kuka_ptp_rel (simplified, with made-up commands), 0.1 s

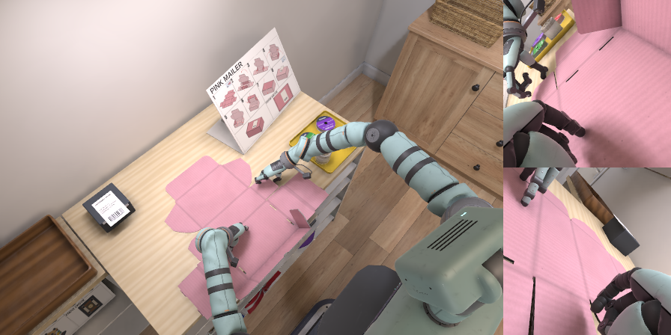R joints 88 40 -129 60 33 33 51, 605 -163 11, 13 20 -97, 50 83 24, 31, tips 11 9 91, 13 68 91, 5 37 62. L joints 46 21 -29 73 91 -87 -25, 523 62 11, 0 -1 -100, -17 99 -1, 61, tips 13 12 102, 13 -87 104, 6 -36 63. Torso joints 271. Base. Camera 178 330 1131, 39 -38 -84, -72 -70 -2

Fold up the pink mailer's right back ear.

R: PTP_REL {A1 2.03, A2 0.57, A3 -0.26, A4 2.16, A5 0.27, A6 -1.24, A7 1.19}
R: GRIP(28.0)
L: PTP_REL {A1 0.00, A2 0.01, A3 0.02, A4 -0.04, A5 0.03, A6 0.00, A7 -0.06}
L: GRIP(45.3)
